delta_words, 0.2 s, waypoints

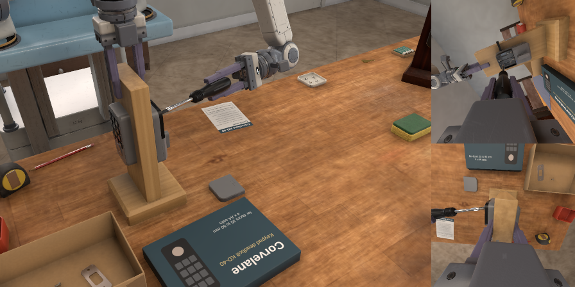R -165 364 664, 0 100 -1, -86 0 -51, 35. L -11 427 777, -73 1 -68, 19 96 -19, 29. Camera 649, 0 60 80, 100 1 0

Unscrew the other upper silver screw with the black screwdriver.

R down 7 away 3 tipaway 0 close 10 L right 1 down 2 near 1 tipnear 30 tipright 28 close 10
